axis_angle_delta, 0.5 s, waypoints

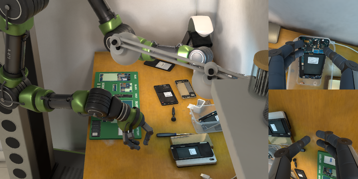R 440 -226 75, 30 12 -95, -91 -28 -32, 12, tips 0 -15 145, 12 14 147, -12 14 146. L 726 28 74, 42 17 -89, 38 -92 0, 44, tips 0 31 145, 12 -30 147, -12 -30 147. Base. Camera 624 -1255 1054, -16 80 -58, 98 20 0

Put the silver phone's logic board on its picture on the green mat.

right position: 0.0 0.0 0.0; gripper: 1.2; thumb: 0.0 0.0 0.0; index: 0.0 0.0 0.0; middle: 0.0 0.0 0.0
left position: -0.2 -0.1 2.4; rotation: -0.96 -0.07 -0.27 0.2; gripper: 2.9; thumb: 0.0 -3.2 -1.4; index: 0.0 2.5 -0.8; middle: 0.0 2.5 -0.8
base: 0.0 0.0 0.0
